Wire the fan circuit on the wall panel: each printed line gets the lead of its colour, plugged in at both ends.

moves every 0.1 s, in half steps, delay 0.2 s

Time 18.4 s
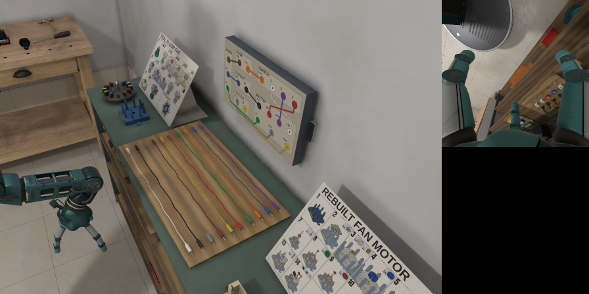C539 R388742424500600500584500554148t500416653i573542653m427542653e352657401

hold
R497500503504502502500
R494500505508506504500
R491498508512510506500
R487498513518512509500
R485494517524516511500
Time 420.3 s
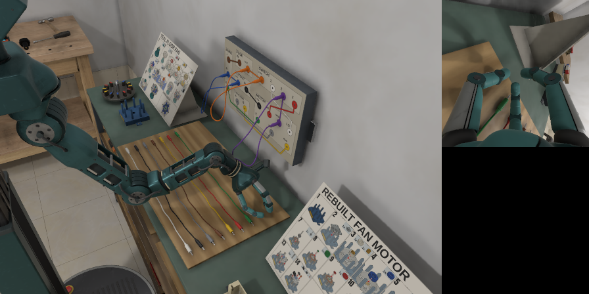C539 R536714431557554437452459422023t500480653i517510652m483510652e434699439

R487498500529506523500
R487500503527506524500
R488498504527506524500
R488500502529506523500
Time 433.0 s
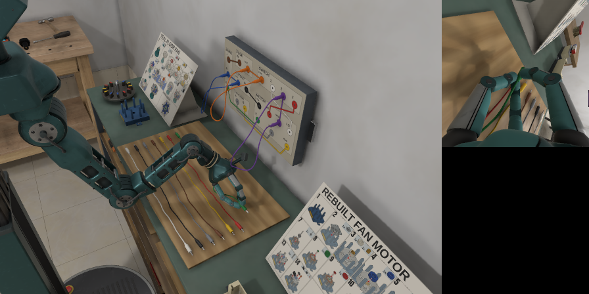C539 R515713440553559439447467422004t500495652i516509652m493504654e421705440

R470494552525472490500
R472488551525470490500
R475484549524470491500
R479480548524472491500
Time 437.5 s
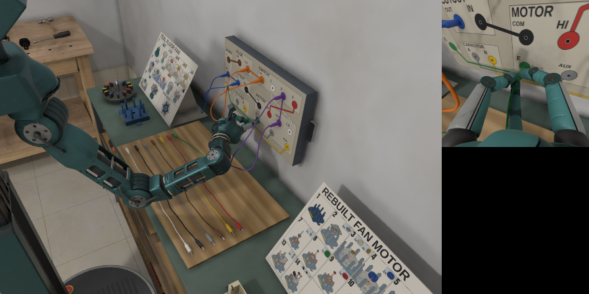C539 R523676499561521576559553439004t500495652i516509652m493504654e437697435

R513502513
R515504516
R519506518
R521506519
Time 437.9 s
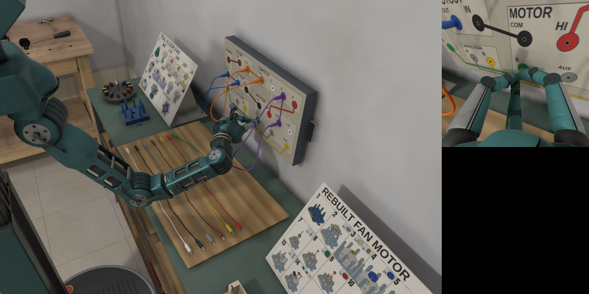C539 R524676499561520576559553439003t500496652i515509651m494504654e438697435

R521506519
R524506520
R525506521
hold
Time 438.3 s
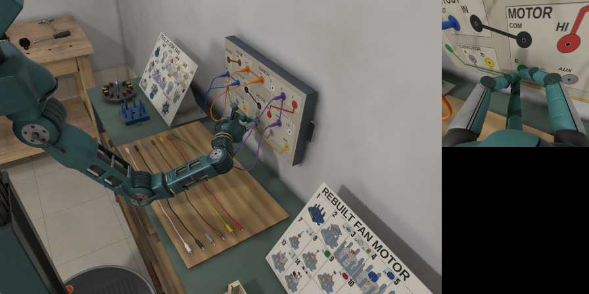C539 R525676500562520576559553439003t500496652i515509650m493504654e439696436

hold
hold
R510504510
R500502500
R496502498
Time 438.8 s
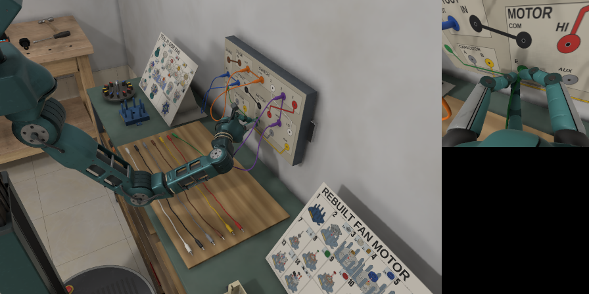C539 R525676500562520576558553438003t500496652i515509650m493504654e439696436

R496502498
hold
hold
hold
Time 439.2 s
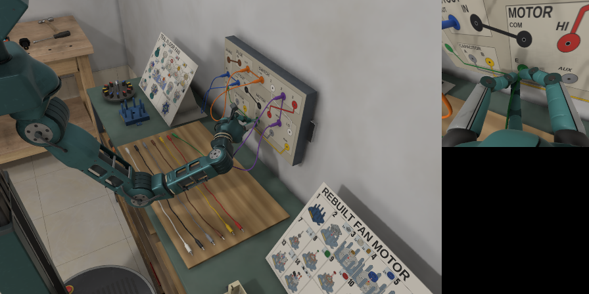C539 R525676500562520576559553438003t500496651i515509651m493504654e438697435

Rt500522485i472484481m532482472
Rt500509493i482490491m518490486
Rt500493499i494497499m499500496
Rt500487501i499500502m492504499
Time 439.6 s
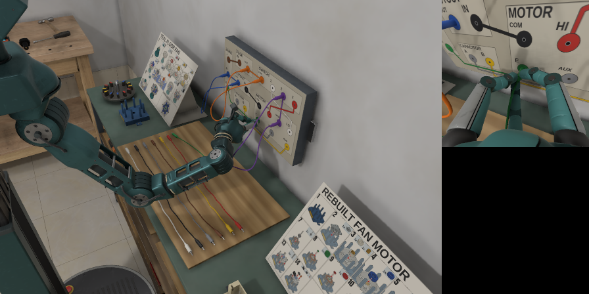C539 R525676500561520576559553439003t500496651i515509651m493504654e438696435

R497500500t500487502m491505500
Rt500492502m492505501
Ri498499500m497502501
hold
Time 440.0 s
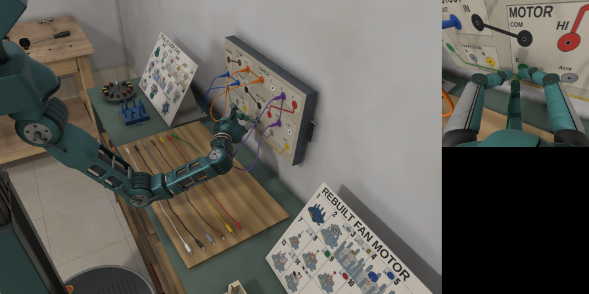C539 R524677499561521576559553439017t500484652i516509653m487508652e438697435

Rm501499500
R497500500i497498499
R492500496
R484502493i497498498
R473500486
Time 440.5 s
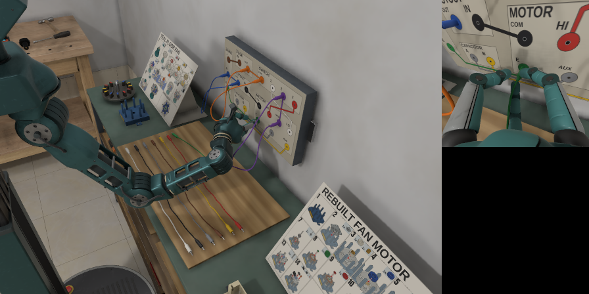C539 R524676499561521576559553439019t500483652i516509654m485509653e438697435

R461500477
R450500473495498504500
R440502474488496507500i501500500
R430508480479494509500
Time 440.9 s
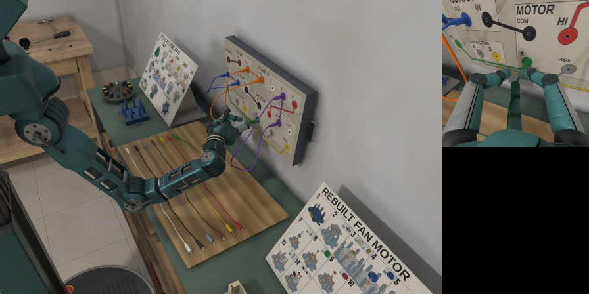C539 R517677496561521576559553439017t500483652i513508652m485508653e434700434

R421516492473492511500
R416522504470490514500
R417526518469488515500
R423528529467488516500
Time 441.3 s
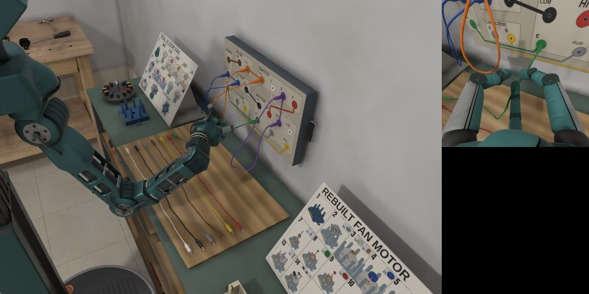C539 R502680493555538574558547433017t500483652i514508652m485508653e427704432

R430532534467490516500
R435532540469490515500
R438532545469488515500
R445530550469488515500
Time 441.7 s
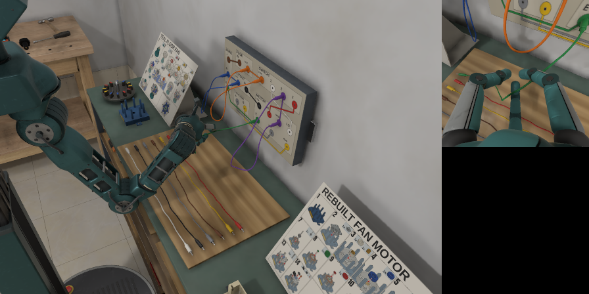C539 R486687499544560567558538427017t500483652i514508652m485508653e424704436

R450530553469490515500
R453530556469490515500
R454528558469490515500
R457528561469488515500
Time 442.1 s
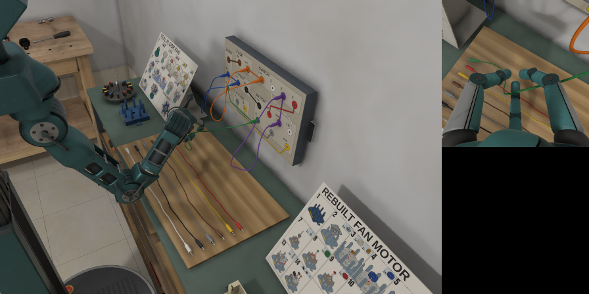C539 R474694509532578554559528424017t500483652i514508652m485508653e426702444

R459528561469488515500
R462530561469490515500
R462530561470490514500
R462530561470490514500
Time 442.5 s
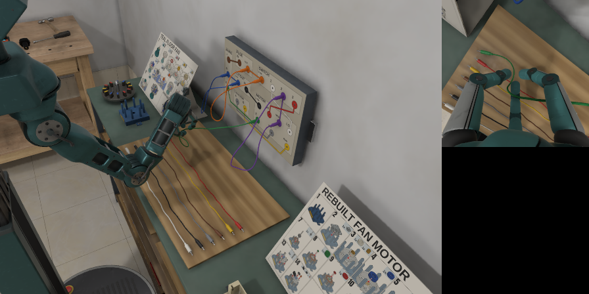C539 R465700522518592536563517424017t500483652i514508652m485508653e428697457

R464532560470490514500
R469534554472490513500
R474536547475492510500
R479534535481494508500
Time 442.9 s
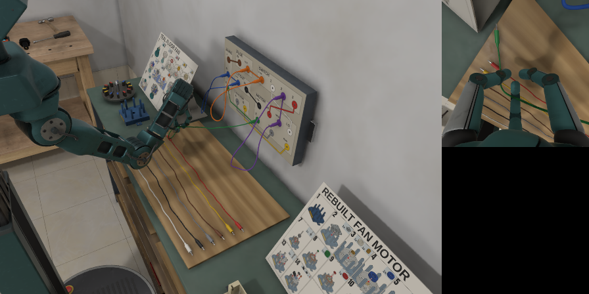C539 R458707534506599515567507426017t500483652i514508652m485508653e429689470

R486530521487496506500
R493520511493498503500
R497510503497498503500
hold
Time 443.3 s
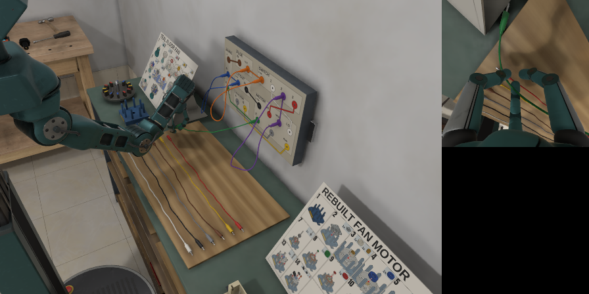C539 R454714540499600502570502428017t500483652i514508652m485508653e429683479

hold
hold
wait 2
Rt500484500
hold
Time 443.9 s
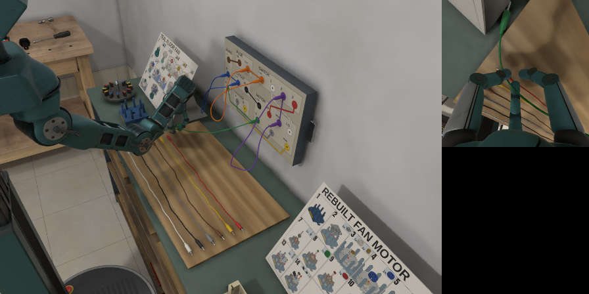C539 R454715541499600501570502429017t500483652i514508652m485508653e429682479

Rt500483500
Rt500488500
hold
hold
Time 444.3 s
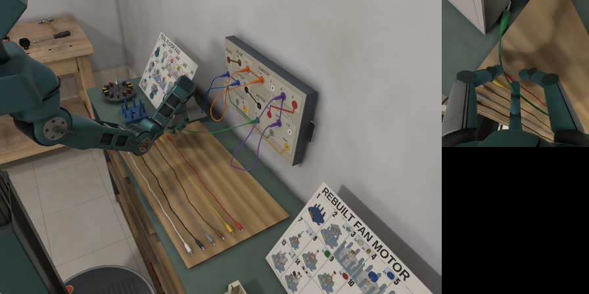C539 R454715541499600501570502429029t500465653i514508652m485508653e429682479

Rt500499500
hold
hold
Ri491495499m509495498
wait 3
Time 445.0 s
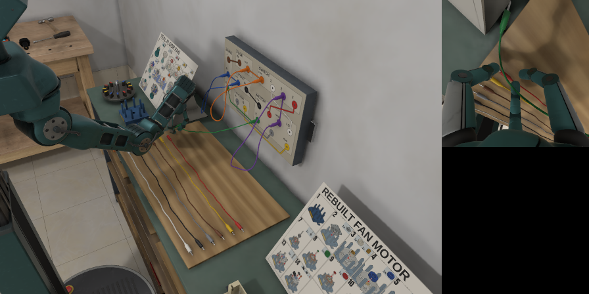C539 R454715541499600501570502429031t500459653i513507652m487508653e429682479

Rm502499500
hold
hold
hold
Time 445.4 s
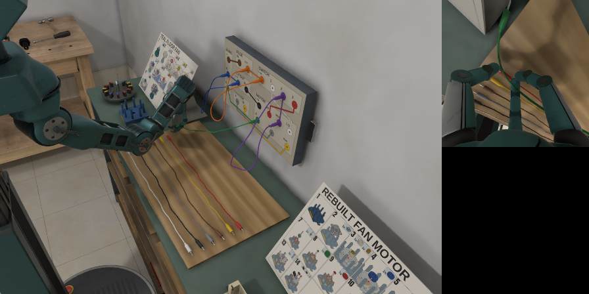C539 R454715541499600501570502429022t500459653i507504652m493504652e429682479

hold
R506492488505506503500
R513486474511510507500
R520480461513514510500
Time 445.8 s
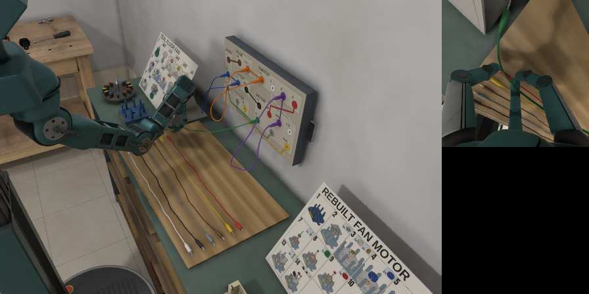C539 R454715541499600501570502429022t500459653i507504652m493504652e429682479

R523476453514518511500
R527480447516520513500
R530488448516520513500
R532500448513518513500
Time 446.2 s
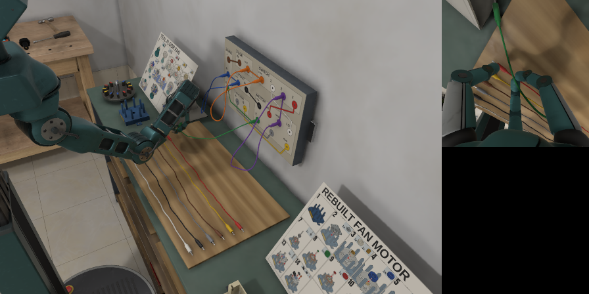C539 R457711534493599511562513423022t500459653i507504652m493504652e431687472

R532508448513516513500
R532512448510516512500
R534512450510516512500
R530512458508514509500
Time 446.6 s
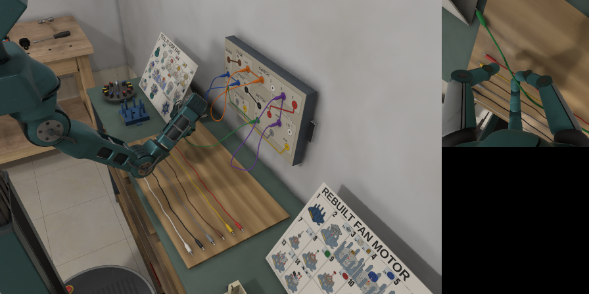C539 R463710523487596523550527417022t500459653i507504652m493504652e433692461

R522508467508510507500
R512504483504506505500
R503502495
hold
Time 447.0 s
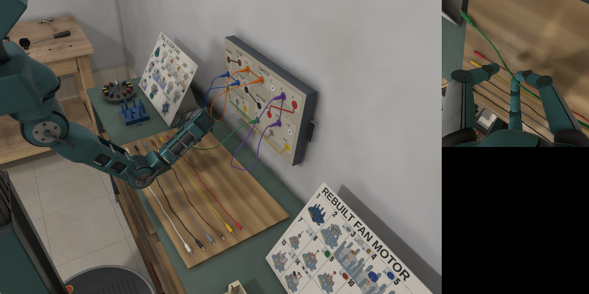C539 R468712514483593531539535415022t500459653i507504652m493504652e434695453

hold
hold
hold
hold
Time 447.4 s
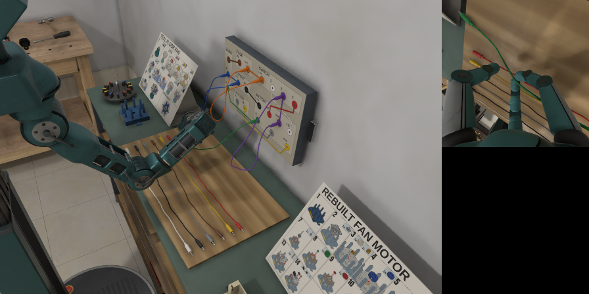C539 R469712513482593531538536415022t500459653i507504652m493504652e434695452

hold
hold
Rt500502500i500500501m500500501
Rt500506500i497498501m504498501
Ri496498500m504497500
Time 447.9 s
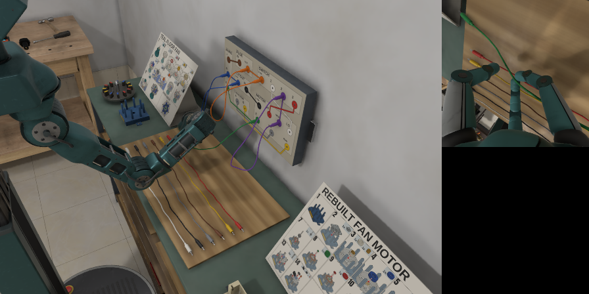C539 R469712513482593531538536415022t500459653i507504652m493504652e434695452

Rt500506500i494497499m506496499
Rt500506500i494496499m506496499
Rt500506500
Rt500506500i496498498m504498498
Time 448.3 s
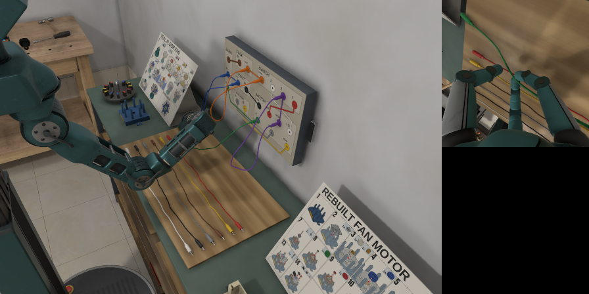C539 R469712513482593531538536415015t500466653i506504654m494504654e434695452

Rt500506500
Rt500506500
Rt500506500
Rt500506500
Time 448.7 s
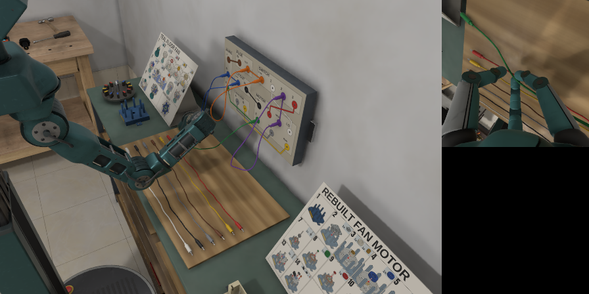C539 R469712513482593531538536415010t500474653i506504655m494504655e434695452

Rt500506500
Rt500506500
Rt500506500
Rt500506500
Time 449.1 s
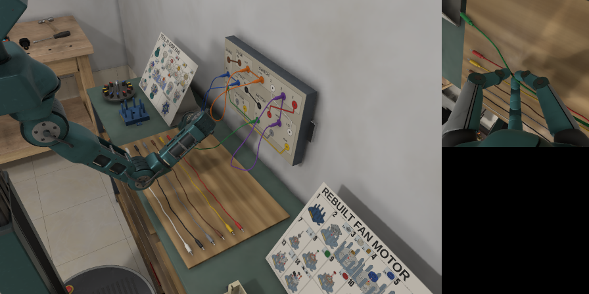C539 R469712513482593531538536415005t500481653i506504655m494503655e434695452

Rt500506500
Rt500506500
Rt500507499
Rt500508499
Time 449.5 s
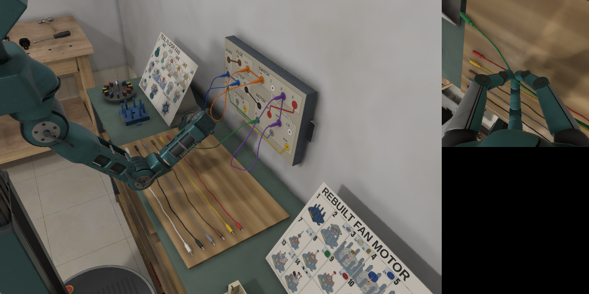C539 R469712513482593531538536415001t500487654i506504655m494503655e434695452

Rt500505497i493496496m507496496
Rt500508495i488493493m513493493
Rt500512494i483490491m517490490
Rt500512494i483490490m517490490
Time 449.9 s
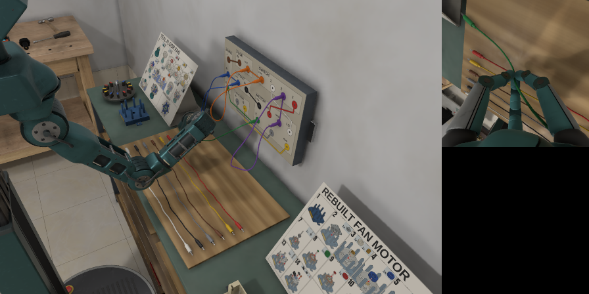C539 R469712513482593531538536415000t500489654i506504654m494503655e434695452

hold
hold
hold
hold
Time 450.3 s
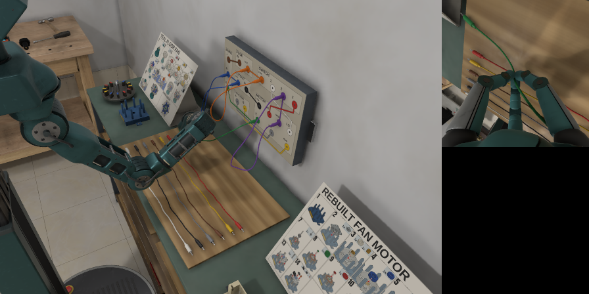C539 R469712513482593531538536415000t500490654i506503655m495503655e434695452

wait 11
R501496489
R502492477
R503494469
R504500466
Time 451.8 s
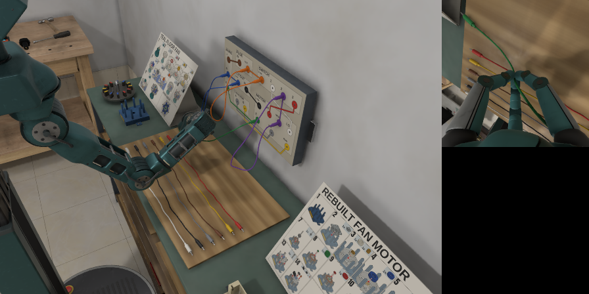C539 R469712512482593531538536415000t500490654i506503655m495503655e434695452

R505510468503500500500
R506518469504500502500
R506524469503500503500
R507524471503500503500
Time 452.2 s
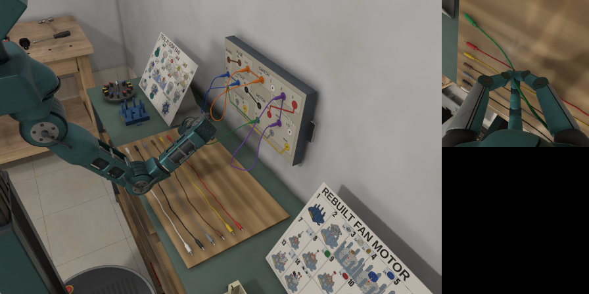C539 R470713505482593533538537415000t500490654i506503655m495503655e434697448

R505522475504500502500
R504518479504500502500
R501512486
hold
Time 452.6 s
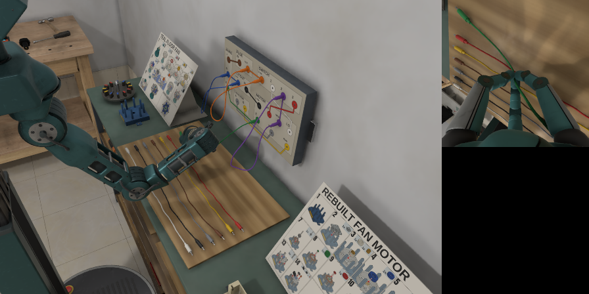C539 R471717499481591535537540416000t500490654i506503655m495503655e432699444

hold
hold
hold
hold
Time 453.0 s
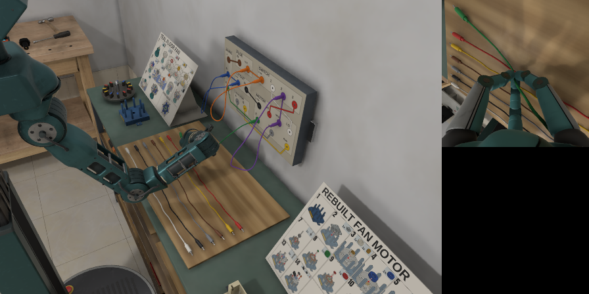C539 R471718498480591536537541417000t500490654i506503655m495503655e432700443

hold
Rt500509494i487492491m513493491
Rt500495498i502501497m497502497
Rt500479499i519511498m480512498
Rt500475500i525515499m474515499
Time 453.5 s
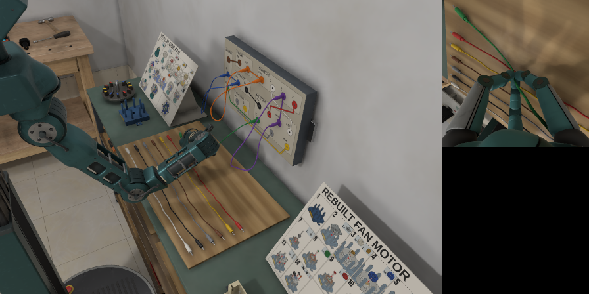C539 R471718498480591536537541417000t500490653i506504654m495503655e432700443

Rt500479500i523513500m476514499
Rt500491500m487507500
Ri505503500
hold
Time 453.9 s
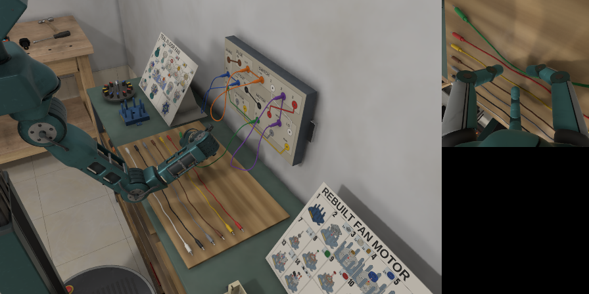C539 R471718498480591536537541417052t500465653i529517652m471517652e432700443

hold
hold
hold
hold
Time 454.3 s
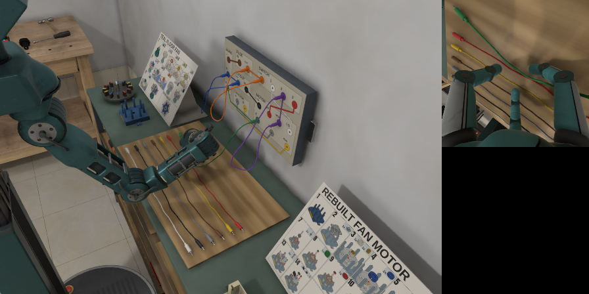C539 R471718498480591536537541417056t500464653i531518652m468518653e432700443

R503500503
R505500506
R508502509
R510502510
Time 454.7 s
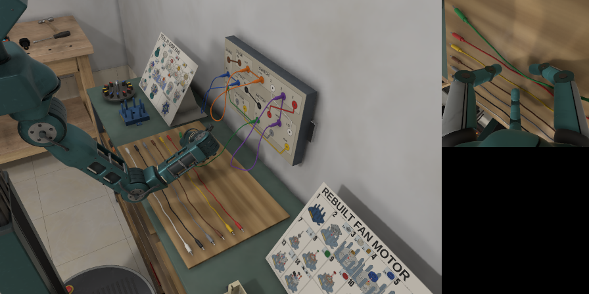C539 R471718498480591536537541417056t500464653i531518652m468518653e432699443

R512502511
R512502511
R510502512
R510502512
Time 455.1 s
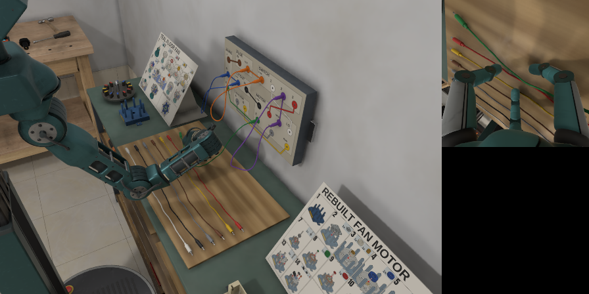C539 R473719501480591536537541417056t500464653i531518652m468518653e434698444

R510502510
R509500508
R508500509
R506500508
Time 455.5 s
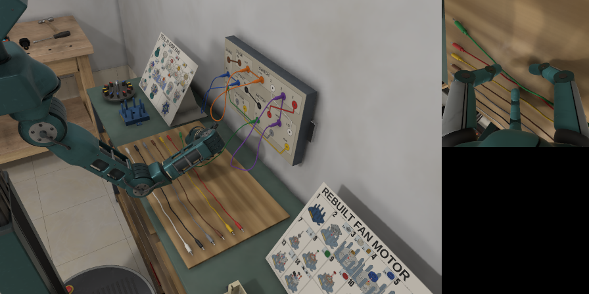C539 R476719503480591536537541417056t500464653i531518652m468518653e435697445

R504500505
hold
hold
R500500500
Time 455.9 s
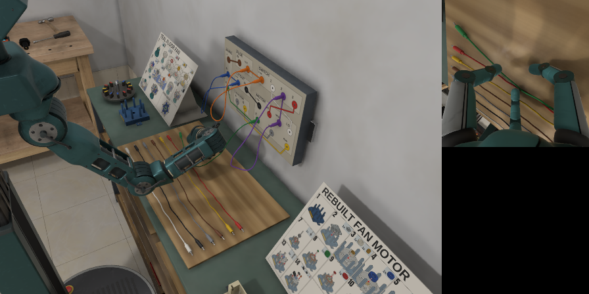C539 R477719504480591536537541417056t500464653i531518652m468518653e437696446

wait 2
R488496510497502500500
R472492523495502497500
R459488541489504493500
R450486556484506493500
R441482571478508489500
